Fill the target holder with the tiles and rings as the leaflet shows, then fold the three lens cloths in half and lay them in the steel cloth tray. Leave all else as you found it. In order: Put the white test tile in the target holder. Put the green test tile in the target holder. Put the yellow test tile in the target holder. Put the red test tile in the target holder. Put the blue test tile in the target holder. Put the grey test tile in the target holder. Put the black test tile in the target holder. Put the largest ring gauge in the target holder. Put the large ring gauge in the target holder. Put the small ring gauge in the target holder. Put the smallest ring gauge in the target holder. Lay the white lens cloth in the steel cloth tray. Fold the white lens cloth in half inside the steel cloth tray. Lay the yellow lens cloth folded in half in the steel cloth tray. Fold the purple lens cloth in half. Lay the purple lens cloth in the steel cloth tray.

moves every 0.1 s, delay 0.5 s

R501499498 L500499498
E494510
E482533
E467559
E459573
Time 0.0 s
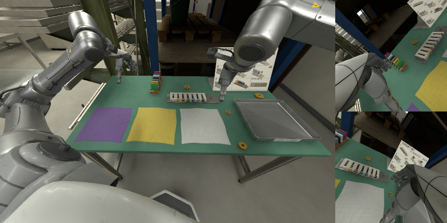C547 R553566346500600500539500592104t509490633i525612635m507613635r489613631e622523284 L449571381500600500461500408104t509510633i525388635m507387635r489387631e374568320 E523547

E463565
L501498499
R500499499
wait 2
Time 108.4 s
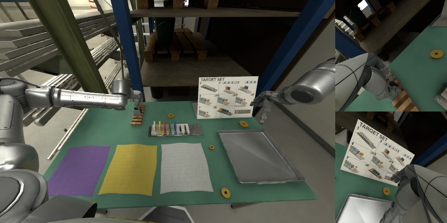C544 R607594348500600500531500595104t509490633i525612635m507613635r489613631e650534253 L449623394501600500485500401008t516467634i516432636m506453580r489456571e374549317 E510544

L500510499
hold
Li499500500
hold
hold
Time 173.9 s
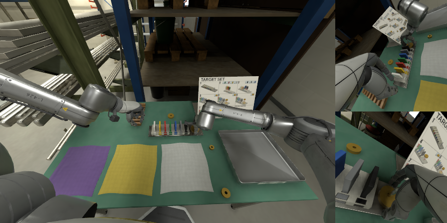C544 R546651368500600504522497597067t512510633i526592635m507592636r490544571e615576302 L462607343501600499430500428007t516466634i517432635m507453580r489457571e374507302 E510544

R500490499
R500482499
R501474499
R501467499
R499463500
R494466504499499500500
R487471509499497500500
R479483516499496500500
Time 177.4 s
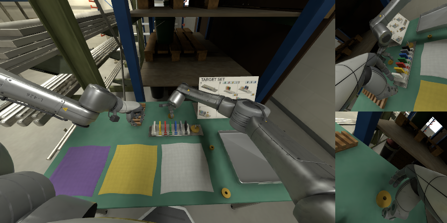C544 R505646400500600500496500600066t512510634i526592635m507592636r490544571e573574321 L462607343501600499430500428007t516466634i517432635m507453580r489457571e374507302 E510544

R501510499
R501507499
R501503499
R500501498
R500500498
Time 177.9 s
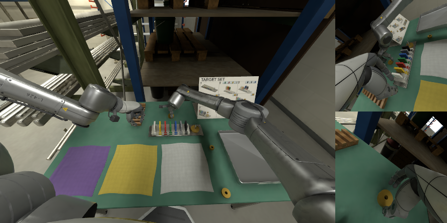C544 R505649400500600500496500600061t513513634i525590635m507590635r490543571e572575320 L462607343501600499430500428007t516466634i517432635m507453580r489457571e374507302 E510544

hold
hold
hold
R501500499
R501501499
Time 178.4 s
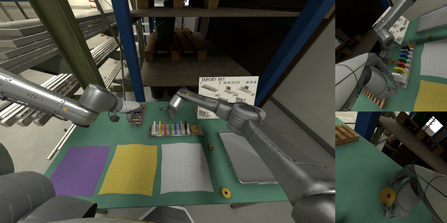C544 R505653400500600501496499600061t512512634i525590635m507590635r490544572e571577320 L462607343501600499430500428007t516466634i517432635m507453580r489457571e374507302 E510544

hold
R500501498
hold
hold
Rt500500501
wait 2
Rt501504500i500496500m500497500
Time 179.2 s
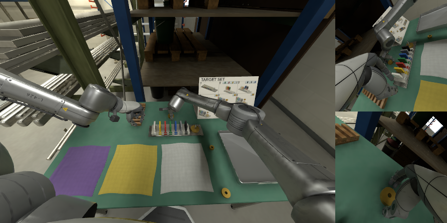C544 R505653400500600501496499600061t512512634i525590635m507590635r490544572e571578320 L462607343501600499430500428007t516466634i517432635m507453580r489457571e374507302 E510544

R501500498i500495500m500495500
Ri500495500m500495500
Rt501504500i500495500m500495500
Rt501505500i500495500m500495500
Ri500495500m500495500
Ri500495500m500495500
Rt501505500i500495500m500495500
Rt501506500i500495500m500495500
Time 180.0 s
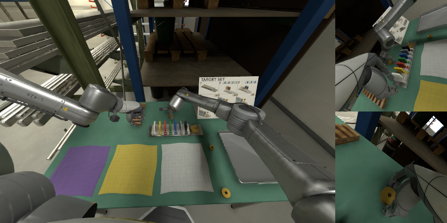C544 R505653400500600501496499600055t513514634i525585635m507585635r490544572e571577320 L462607343501600499430500428007t516466634i517432635m507453580r489457571e374507302 E510544

Ri500501500m500500499
Rt501506500i500502500m500502500
Rt501507500m500502500
Rt501507500
R500500500t501508500
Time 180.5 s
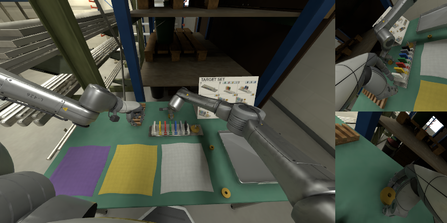C544 R505653400500600501496499600046t513515634i526577636m507577636r490544572e571577320 L462607343501600499430500428007t516466634i517432635m507453580r489457571e374507302 E510544

Rt501504500
Rt501510498i500496499m500497499r500500499
Rt502517497i499493499m500493498r500500497
R501499499t502523495i499491498m500491497
R501499499t502521496r500500497
Rt501520496i499490498m500491498r500500497
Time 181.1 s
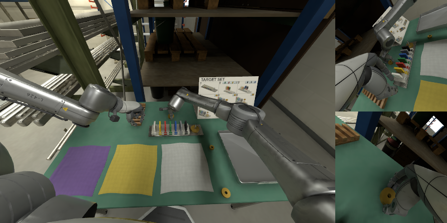C544 R505653400500600501496499600045t513517635i526579636m507579635r490544572e571577320 L462607343501600500430500428007t516466634i517432635m507453580r489457571e374507302 E510544

R501500499t501520496r500500497
Rt501520496r500500497
Rt501520496i499491498r500500497
Rt501520496r500501497
R501499499t501520496r500501497
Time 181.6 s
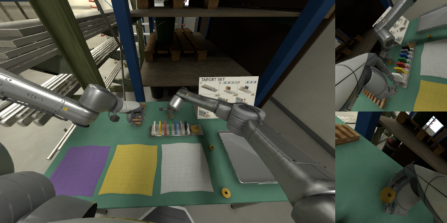C544 R505653400500600501496499600040t514521634i526577635m507577635r490544568e571577320 L462607343501600499430500428007t516466634i517432635m507453580r489457571e374507302 E510544

Rt501520496r500501497
R501500499t501520496
Rt501520496r499501498
Rt501520496r499502499
Rt501520496
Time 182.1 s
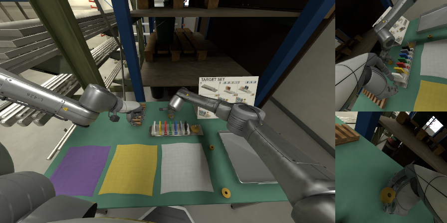C544 R505653400500600501496499600040t514521634i526577635m507577635r490544563e571577320 L462607343501600499430500428007t516466634i517432635m507453580r489457571e374507302 E510544

Rt501520496
R501499499t501520496
R501498499t501520496m499491497
R501495499t501520496
R501491499t501520496
R502487498t501520496
R506485497500501501500t501520496
R511487496500502500500t501520496
R516491494500502500500t501520496
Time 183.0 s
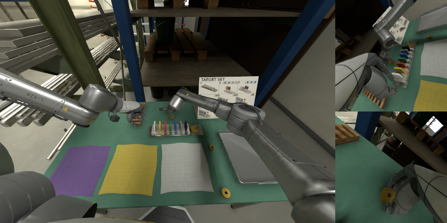C544 R505653400500600501496499600040t514521634i526577635m507577635r489547560e571577320 L462607343501600499430500428007t516466634i517432635m507453580r489457571e374507302 E510544

R519494493500503500500t501520496
R521496493500503500500t501520496
R520496494500502500500t501520496
R520496494499502500500t501520496
R520496493499503500500t501520496
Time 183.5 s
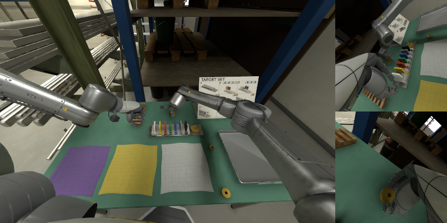C544 R508648399500600501498499600040t514521634i526577635m506576635r489547560e577574320 L462607343501600499430500428007t516466634i517432635m507453580r489457571e374507302 E510544

R520496493500503500500t501520496
R520495493500503500500t500520496
R519495493t500520496
R519494492500502500500t500520496e515501494
R518493490500503500500t500520496
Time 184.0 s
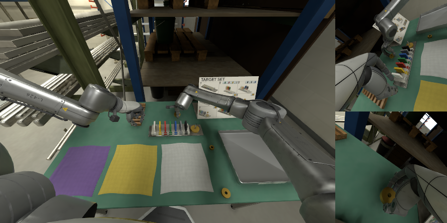C544 R519646396500600501503499600040t514521634i526577635m506576635r489547560e587572318 L462607343501600499430500428007t516466634i517432635m507453580r489457571e374507302 E510544

R516492488500503500500t500520496
R515490488500503500500t500520496
R514490487499503500500t500520496
R512489487499502500500t500520496
R512488486500502500500t500520496
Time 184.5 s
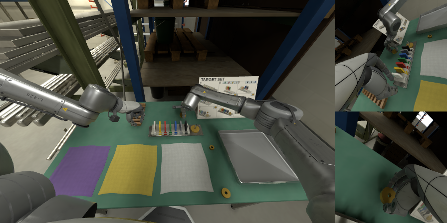C544 R529644393500600501508499600040t514521634i526577635m506576635r489547560e596571314 L462607343501600499430500428007t516466634i517432635m507453580r489457571e374507302 E510544

R511488485500502500500t500520496
R511488485499502500500t500520496
R511489485499503500500t500520496
R510490484500503500500t500520496m500491497
R509492483500502500500t500520496
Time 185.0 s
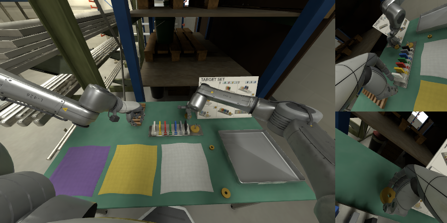C544 R536639387500600501513499599040t514521634i526577635m506576635r489547560e605568311 L462607343501600499430500428007t516466634i517432635m507453580r489457571e373507302 E510544

R509494481500502499500t500520496
R507497480499503499500t500520496
R506499481499503499500t499520496
R505499482500502500500t499520496
R504500485500502500500t499520496
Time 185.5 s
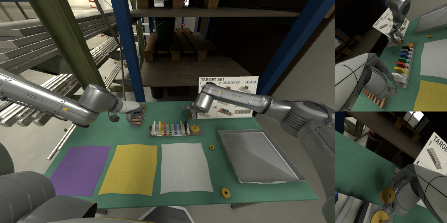C544 R541634379499600502517498598040t514521634i526577635m506576635r489547560e612564307 L462607343501600499430500428007t516466634i517432635m507453580r489457571e373507302 E510544

R503503489t499520496
R502504493t499520496
R501504497t499520496
Rt499520496
Rt499520496
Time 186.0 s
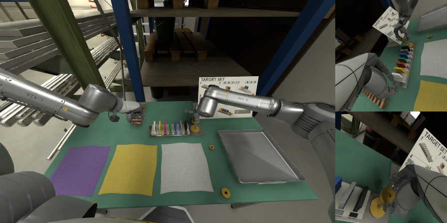C544 R545633369500600502522498598040t514520634i526577635m507576635r489547560e616564304 L462607343501600499430500428007t516466634i517432635m507453580r489457571e373507302 E510544

Rt499520496
Rt499520496
Rt499520496
R500500499t499520496
R500501499t499520496
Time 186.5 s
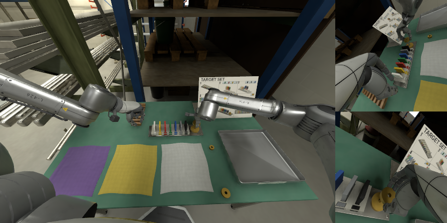C544 R545636367501600501523499597040t514520634i526577635m507576635r489547560e616565304 L462607343501600499430500428007t516466634i517432635m507453580r489457571e373507302 E510544

R501502499500500499500t499520496
R501502499t499520496
R500502499t499520496
R500502499t499520496
R501502499t499520496
R501502499t499520496
R501502499t499520496
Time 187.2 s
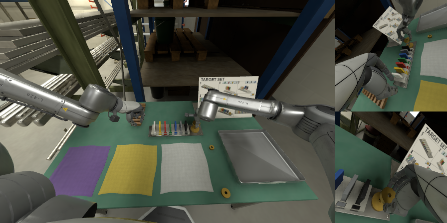C544 R545637367501600501523498597040t514520634i526577635m507576635r489547560e616565304 L462607343501600499430500428007t516466634i517432635m507453580r489457571e373507302 E510544

R501502499t499520496
R500503498t498520496
R500504498t498520496
R501504499t498520496
R501504499t498520496m500491497
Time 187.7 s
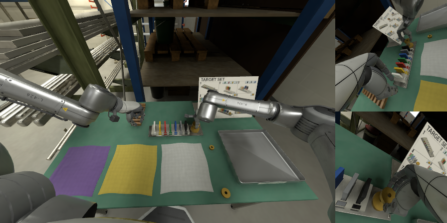C544 R545639368501600501523499597040t514520634i526577635m507576635r489547560e616566304 L462607343501600499430500428007t516466634i517432635m507453580r489457571e373507302 E510544

R500504499t498520496
R500504499t498520496
R500504498t498520496
R500505498t498520496
R500504499t498520496
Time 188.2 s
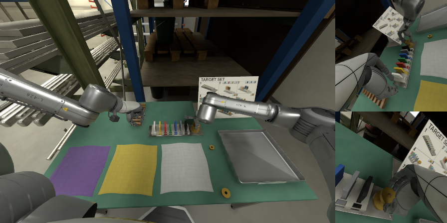C544 R546641368502600501523498597040t514520634i526577635m507576635r489547560e615568304 L462607343501600499430500428007t516466634i517432635m507453580r489457571e373507302 E510544

R501504500t498520496
R501504499t498520496
R501504499t498520496
R501504499t498520496
R500505499t498520496
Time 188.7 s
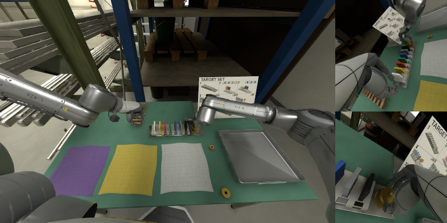C544 R545645367501600501523499597040t514520634i526577635m507576635r489547560e615569304 L462607343501600499430500428007t516466634i517432635m507453580r489457571e373507302 E510544

R500504498t498520496
R501503498t498520496
Rt498519496
R501501499t498520496
Rt498520496
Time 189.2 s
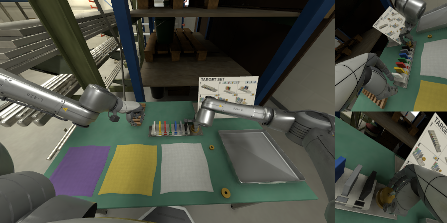C544 R545648368501600501523499597040t514520634i526577635m507576635r489547560e614571304 L462607343501600499430500428007t516466634i517432635m507453580r489457571e373507302 E510544

R501499499t498520496
Rt498520496
R500499499t498520496
Rt498520496
Rt498520496
Rt498520496
Rt498519496m500492497
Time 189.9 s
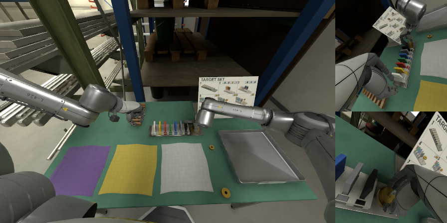C544 R546649368501600501523499597040t514520634i526576635m507576635r489547560e614572304 L462607343501600499430500428007t516466634i517432635m507453580r489457571e374507302 E510544

Rt499509499i500496500m500496499
Rt500499500i500501500m500499500
Rm500501500
hold
R501500499t500499500i500501500m500501500
Ri500502500m500501500
Rt499495500i500506500m500506500r500499501
Rt499495500i500507500m500508500r500498505
Rt500497500i500506500r501497507
Rr501498507
Rt500501500r500499506
Rr500500504
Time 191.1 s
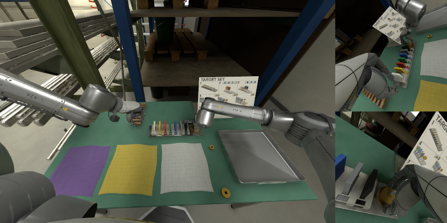C544 R545649368502600501523498597047t513517634i526580635m507580635r489547560e614572304 L462607343501600499430500428007t516466634i517432635m507453580r489457571e373507302 E510544

R500497499
R500493499r500500501
R500485498
R501476498
R501471499
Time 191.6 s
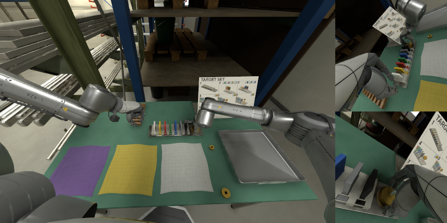C544 R546649368501600501523498597056t513514634i526586635m507586635r489543570e614572304 L462607343501600499430500428007t516466634i517432635m507453580r489457571e373507302 E510544

R500471498
R502474493
R505477486
R506482483
R506488483
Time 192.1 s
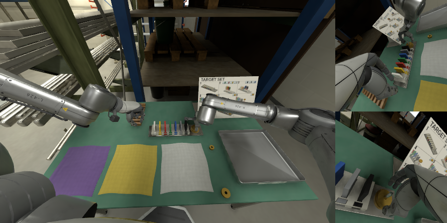C544 R545640367501600502523498597056t513514634i526586635m507586635r489543571e616566304 L462607343501600499430500428007t516466634i517432635m507453580r489457571e373507302 E510544

R504493486
R503496491500500500500
R501498495
R501499498
hold
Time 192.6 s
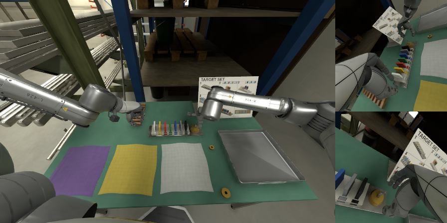C544 R547629361501600502523498597056t513514634i526586635m507586635r489543571e620560302 L462607343501600499430500428007t516466634i517432635m507453580r489457571e373507302 E510544

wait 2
B497498502
B489492507
B478485514
B468478520
B459472525
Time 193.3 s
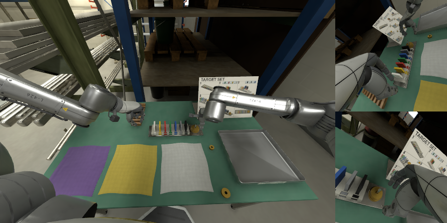C544 R548628359501600502523498597056t513514634i526586635m507586635r489543571e621559301 L462607343501600499430500428007t516466634i517432635m507453580r489457571e373507302 E510544

B453467529
B450464531
B449463532
B450464531
B454468529
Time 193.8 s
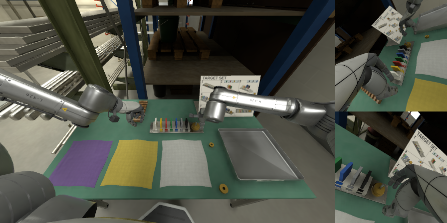C544 R548628358501600502523498597056t513514634i526586635m507586635r489543571e623559298 L462607342501600499430500428007t516466634i517432635m507453580r489457571e374507297 E510544

B460472525
B469478519
B479486513
B490494506
hold
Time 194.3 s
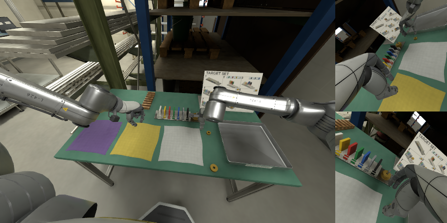C544 R548628359501600502523498597056t513514634i526586635m507586635r489543571e621559301 L462607343501600500430500428007t516466634i517432635m507453580r489457571e373507303 E510544

hold
hold
hold
hold
hold
